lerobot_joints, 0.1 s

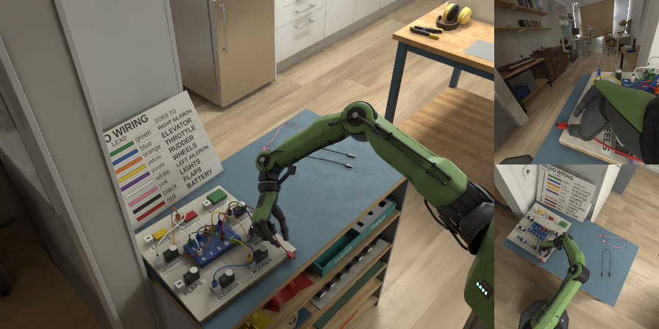R joints -40 106 75 66 118, 418 -422 933, -24 62 -74, 91 41 4, 8, tips 15 30 124, 16 63 125, 6 43 74, -10 40 66. Torso joints 616. Base. Camera 764 335 1941, -24 -71 -66, -93 36 -4
{"j1.pos": -39.6, "j2.pos": 105.9, "j3.pos": 74.7, "j4.pos": 65.8, "j5.pos": 118.4, "grip.pos": 8, "thumb_x.pos": 15.1, "thumb_y.pos": 29.8, "thumb_z.pos": 124.0, "index_x.pos": 15.7, "index_y.pos": 62.7, "index_z.pos": 125.4, "middle_x.pos": 6.3, "middle_y.pos": 43.1, "middle_z.pos": 74.2, "ring_x.pos": -9.8, "ring_y.pos": 40.3, "ring_z.pos": 66.3, "t1.pos": 615.7, "forward.pos": 0.0, "left.pos": 0.0, "turn_left.pos": 0.0}

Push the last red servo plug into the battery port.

{"j1.pos": -39.7, "j2.pos": 105.7, "j3.pos": 75.4, "j4.pos": 65.6, "j5.pos": 118.4, "grip.pos": 9, "thumb_x.pos": 15.2, "thumb_y.pos": 29.7, "thumb_z.pos": 124.0, "index_x.pos": 15.5, "index_y.pos": 63.2, "index_z.pos": 125.5, "middle_x.pos": 6.3, "middle_y.pos": 42.9, "middle_z.pos": 74.1, "ring_x.pos": -9.8, "ring_y.pos": 40.3, "ring_z.pos": 66.5, "t1.pos": 615.7, "forward.pos": -0.1, "left.pos": 0.0, "turn_left.pos": 0.0}
